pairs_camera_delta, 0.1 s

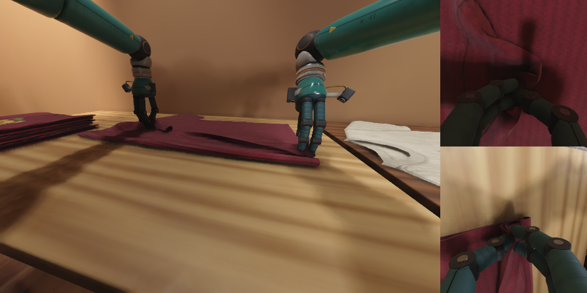R 189 -3 324, -13 98 -12, -23 -15 -96, 0, tips 0 -8 145, 12 4 147, -12 6 147. L -264 -93 547, -1 94 33, 26 -31 91, 0, tips 0 8 145, 12 -2 146, -12 -5 146. Base. Head 15 22. Camera 151, 0 -93 -37

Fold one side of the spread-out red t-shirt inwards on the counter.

R: position x=+0 y=-1 z=-1 rotation rx=+0.5 ry=+0.0 rz=+0.0 grip=+1 thumb thumb_x=+0 thumb_y=+26 thumb_z=-16 index index_x=+0 index_y=-21 index_z=-12 middle middle_x=+0 middle_y=-22 middle_z=-12 | L: position x=-1 y=-5 z=-4 thumb thumb_x=+0 thumb_y=-27 thumb_z=-16 index index_x=+0 index_y=+21 index_z=-12 middle middle_x=+0 middle_y=+20 middle_z=-11
